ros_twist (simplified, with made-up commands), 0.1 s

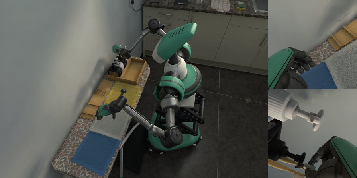R 621 -265 951, 20 -93 -32, 98 20 4, 0, tips 15 37 124, 16 57 125, 7 45 62, -10 43 56, -22 42 51. L 401 464 1016, 1 0 -100, -100 0 -1, 59, tips 15 -10 124, 21 -84 125, 4 -84 125, -12 -84 122, -28 -86 109. Base. Camera 48 923 1903, 23 -61 -76, -95 -30 -5

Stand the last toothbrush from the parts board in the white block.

right_twist: {linear: {x: 0.000, y: 0.000, z: 0.000}, angular: {x: 0.00, y: 0.00, z: 0.00}}
right_gripper: {position: 0.000}
right_thumb: {thumb_x: 0.000, thumb_y: -0.015, thumb_z: 0.002}
right_index: {index_x: 0.000, index_y: 0.016, index_z: 0.000}
right_middle: {middle_x: 0.000, middle_y: 0.000, middle_z: 0.000}
right_ring: {ring_x: 0.000, ring_y: 0.000, ring_z: 0.000}
right_little: {little_x: 0.000, little_y: 0.000, little_z: 0.000}
left_twist: {linear: {x: 0.000, y: 0.000, z: 0.000}, angular: {x: 0.00, y: 0.00, z: 0.00}}
left_gripper: {position: 0.060}
left_thumb: {thumb_x: 0.000, thumb_y: 0.000, thumb_z: 0.000}
left_index: {index_x: 0.000, index_y: 0.000, index_z: 0.000}
left_middle: {middle_x: 0.000, middle_y: 0.000, middle_z: 0.000}
left_ring: {ring_x: 0.000, ring_y: 0.000, ring_z: 0.000}
left_little: {little_x: 0.000, little_y: 0.000, little_z: 0.000}
cmd_vel: {linear: {x: 0.000, y: 0.000}, angular: {z: 0.00}}
